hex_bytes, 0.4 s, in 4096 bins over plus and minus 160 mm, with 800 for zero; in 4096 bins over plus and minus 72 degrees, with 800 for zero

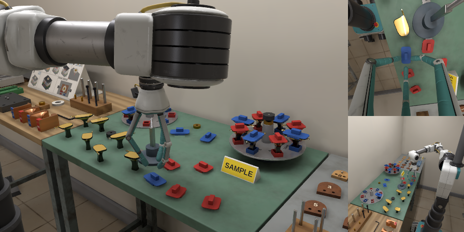R -61 433 789, -1 100 0, 99 1 12, 31, tips 0 -22 199, 19 11 200, -19 11 199. Base. Camera 496, -1 36 93, 100 3 0

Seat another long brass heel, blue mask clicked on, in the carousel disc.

7F68078538007F97F6D2B800800800800800800800800800800800800
